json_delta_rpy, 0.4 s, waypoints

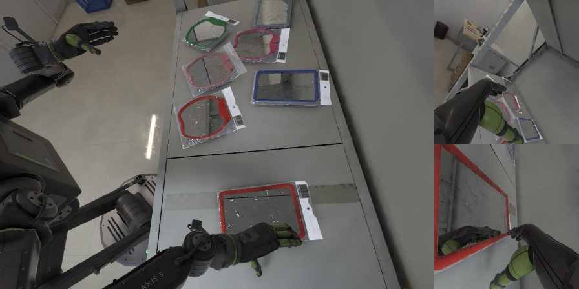R 361 -640 33, 2 -61 -79, 100 -3 4, 96, tips 15 -12 123, 21 106 124, 4 106 125, -13 107 122, -28 104 102. L 462 74 291, 59 -78 -20, -79 -61 3, 96, tips 15 12 123, 21 -106 124, 4 -106 125, -13 -107 122, -28 -104 102. Camera 344 -623 648, 20 44 -88, 69 -70 -19

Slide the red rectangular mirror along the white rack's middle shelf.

{"right": {"position": {"x": 9.6, "y": 69.6, "z": 21.7}, "rotation": {"roll": -0.1, "pitch": 0.0, "yaw": 0.0}, "thumb": {"thumb_x": -0.1, "thumb_y": 0.4, "thumb_z": 0.1}, "index": {"index_x": 0.0, "index_y": -0.3, "index_z": 0.1}, "ring": {"ring_x": 0.0, "ring_y": -0.1, "ring_z": 0.0}}, "left": {"position": {"x": 0.5, "y": 1.2, "z": -0.2}, "rotation": {"roll": -0.1, "pitch": 0.0, "yaw": 0.0}}}
